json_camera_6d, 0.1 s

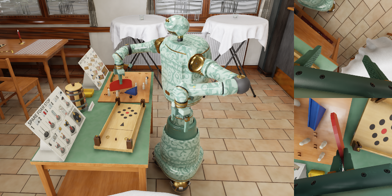R -205 -122 1712, 1 86 51, 38 47 -80, 6. L 180 142 1220, 2 86 51, 46 44 -77, 110. Base. Camera 942, -2 -86 -51
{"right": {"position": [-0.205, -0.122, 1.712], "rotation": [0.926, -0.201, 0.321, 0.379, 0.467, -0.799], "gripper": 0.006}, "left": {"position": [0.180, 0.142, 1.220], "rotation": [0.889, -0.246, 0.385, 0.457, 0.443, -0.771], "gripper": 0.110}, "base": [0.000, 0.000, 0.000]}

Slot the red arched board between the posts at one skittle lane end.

{"right": {"position": [-0.183, -0.115, 1.687], "rotation": [0.973, -0.121, 0.194, 0.229, 0.488, -0.842], "gripper": 0.000}, "left": {"position": [0.180, 0.142, 1.220], "rotation": [0.889, -0.245, 0.386, 0.457, 0.443, -0.771], "gripper": 0.110}, "base": [0.000, 0.000, 0.000]}
